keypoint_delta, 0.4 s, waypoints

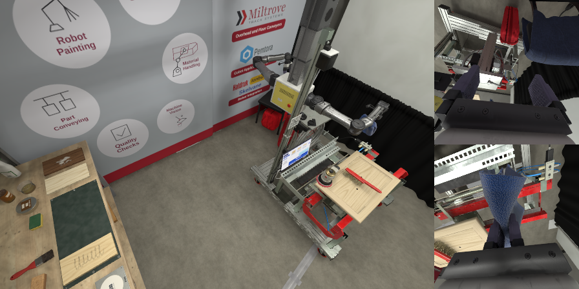R 1388 1254 1368, 5 100 3, 88 -6 47, 13. L 817 1239 2150, 22 94 -26, 76 0 65, 94. Base. Camera 1428, 1 76 65, 100 -1 0

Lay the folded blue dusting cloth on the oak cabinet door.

R521515352510500503499500501 L500500500 B500500500
